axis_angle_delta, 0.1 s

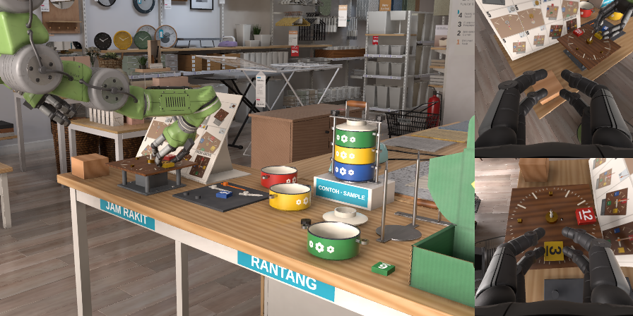R 603 -143 101, 16 69 -71, 97 -23 0, 25, tips 18 -21 147, 18 21 147, -18 22 147, -18 -23 147. L 559 205 197, 53 -59 -62, -74 -67 0, 21, tips 18 18 147, 18 -18 147, -18 -18 147, -18 18 147. Base. Camera -661 -1199 462, 82 52 -22, 54 -84 0

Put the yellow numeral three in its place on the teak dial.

right position: 0.0 0.0 0.0; gripper: 2.6; index: 0.0 0.0 0.0; middle: 0.0 -1.7 -0.6; ring: 0.0 1.8 -0.6
left position: 0.0 0.0 0.0; gripper: 2.1; thumb: 0.0 0.0 -0.1; index: 0.0 0.0 -0.1; middle: 0.0 0.0 -0.1; ring: 0.0 0.0 0.0
base: 0.0 0.0 0.0
